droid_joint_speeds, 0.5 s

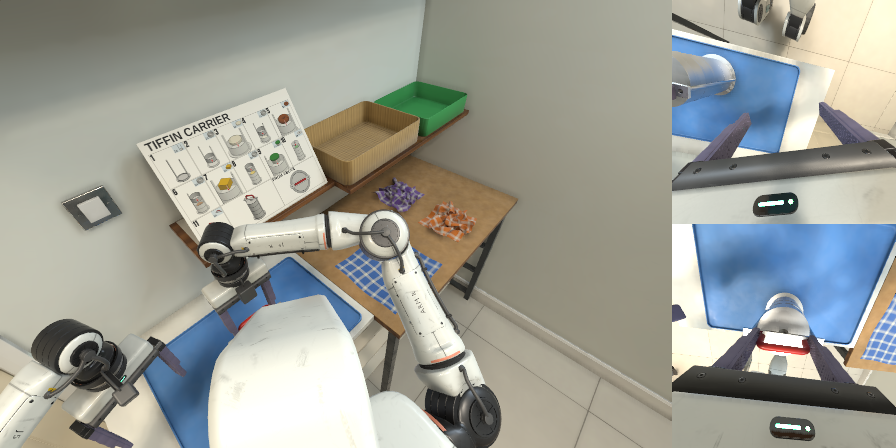R joints 126 14 -112 77 -51 90 49, 472 -63 240, -6 -1 -100, 10 -99 0, 90. L joints 112 40 -88 98 -70 103 -92, 441 181 238, 0 -1 -100, -47 88 0, 128. Torso joints 280. Base. Camera 38 -4 900, 59 -43 -69, -62 -78 -5

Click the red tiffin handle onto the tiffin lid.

[-0.01, 0.00, 0.00, 0.01, -0.01, -0.01, 0.00, 0.40, 0.00, 0.00, 0.00, 0.00, 0.00, 0.00, 0.00, 0.00, 0.000, 0.000, 0.000, 0.000]
